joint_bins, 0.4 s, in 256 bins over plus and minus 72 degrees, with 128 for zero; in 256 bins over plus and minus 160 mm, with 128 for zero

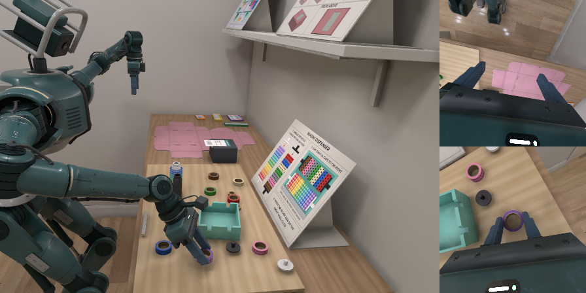R joints 99 78 -117 103 -123 47 55, 515 -456 42, 56 -14 -81, -24 -97 0, 41. L joints 139 78 -101 123 -59 115 -129, 288 331 293, 0 0 -100, 0 100 0, 110. Torso joints 330. Base. Camera 414 -1104 581, 17 92 -36, 99 -16 7

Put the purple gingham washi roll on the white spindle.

140 131 136 145 145 141 105 77 128 128 128 128 128 128 128 255 128 128 128 128
